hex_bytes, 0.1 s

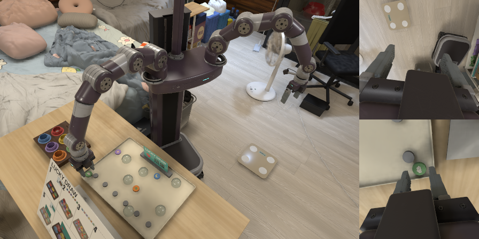R -373 981 568, 0 100 0, -63 0 -78, 39. L 686 830 989, 0 100 0, -88 0 -48, 94. Base. Camera 1023, 5 73 69, 100 -7 0

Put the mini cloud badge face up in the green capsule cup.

80080185080080080094A800800800800800800000800800800
